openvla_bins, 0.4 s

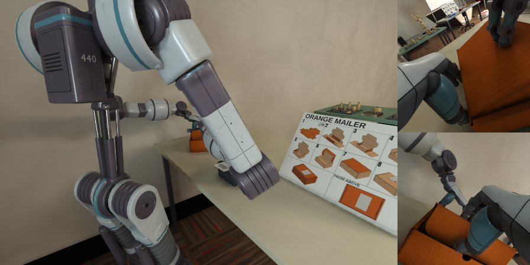R 37 -3 1243, 8 58 81, -4 -81 58, 49, tips 21 21 154, 30 90 154, 6 91 154. L 31 26 1406, 22 97 11, -98 22 2, 72, tips 21 -14 153, 29 -108 155, 6 -106 154. Base. Camera 481, -9 -95 -29

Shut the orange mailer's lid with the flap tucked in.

126 129 124 92 131 130 75 128 129 128 128 127 128 128 128 128 128 128 128 128 128 128 163 127 132 128 128 128 128 128 127 128 128 128 128
